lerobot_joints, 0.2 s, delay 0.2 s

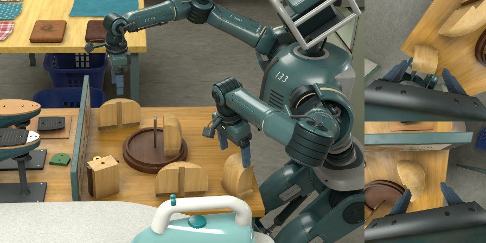R joints 113 22 -118 58 -62 87 -163, 592 -195 132, 0 0 -100, 22 -98 -1, 75. L joints 137 64 -120 135 -54 85 -87, 264 211 131, -19 -11 -98, 49 -87 1, 90. Torso joints 265. Base. Camera 523 1572 1039, -7 -86 -51, -100 7 3
{"right_j1.pos": 113.2, "right_j2.pos": 22.2, "right_j3.pos": -117.5, "right_j4.pos": 57.9, "right_j5.pos": -61.9, "right_j6.pos": 86.9, "right_j7.pos": -163.0, "right_grip.pos": 68, "left_j1.pos": 137.4, "left_j2.pos": 63.6, "left_j3.pos": -119.9, "left_j4.pos": 135.2, "left_j5.pos": -54.1, "left_j6.pos": 84.8, "left_j7.pos": -86.7, "left_grip.pos": 82, "t1.pos": 264.9, "forward.pos": 0.0, "left.pos": 0.0, "turn_left.pos": 0.0}

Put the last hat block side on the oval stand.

{"right_j1.pos": 113.3, "right_j2.pos": 22.2, "right_j3.pos": -117.5, "right_j4.pos": 57.9, "right_j5.pos": -61.9, "right_j6.pos": 87.0, "right_j7.pos": -163.0, "right_grip.pos": 68, "left_j1.pos": 135.2, "left_j2.pos": 63.2, "left_j3.pos": -123.9, "left_j4.pos": 137.7, "left_j5.pos": -58.4, "left_j6.pos": 80.0, "left_j7.pos": -85.9, "left_grip.pos": 82, "t1.pos": 264.2, "forward.pos": -0.2, "left.pos": 0.0, "turn_left.pos": 0.0}
